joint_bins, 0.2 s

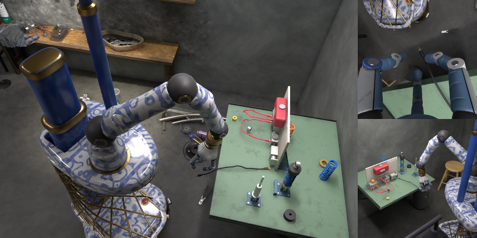R joints -41 51 9 107 -13 38 -1, 316 277 694, -15 -20 -97, 48 84 -25, 37, tips 0 -31 146, 20 12 145, -21 12 145. Torso joints 475. Base. Camera 684 -380 1923, -38 51 -77, 80 60 0

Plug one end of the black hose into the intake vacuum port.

138 135 140 118 114 142 88 53 128 128 128 131 130 130 124 130 130 128 128 128 128
